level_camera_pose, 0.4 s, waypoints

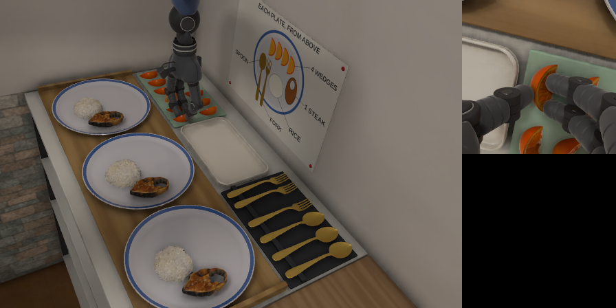R -39 736 999, 7 99 -8, -64 11 76, 11, tips 0 -17 177, 15 16 178, -15 16 178. Base. Camera 771, 8 66 75, 99 -12 0
R490684500507599492436511576011t500500500i500500500m500500500 B500500500

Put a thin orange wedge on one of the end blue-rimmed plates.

R489684497510599497405511530000t500502499i500498499m500499500
